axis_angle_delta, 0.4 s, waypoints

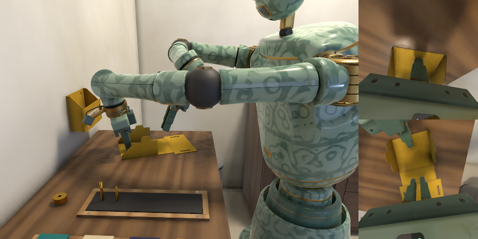R 513 -6 67, 37 7 -93, 20 -98 1, 12. L 632 24 15, -19 -15 -97, 19 -98 11, 0. Base. Camera 547 771 348, -9 -94 -32, -99 10 -1

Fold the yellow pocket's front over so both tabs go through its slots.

right position: -7.1 -1.9 -1.7; rotation: -0.19 0.98 0.00 17.3; gripper: 0.2
left position: 0.0 0.0 -1.0; rotation: 0.50 0.73 0.47 0.3; gripper: 0.0
base: 0.0 0.0 0.0
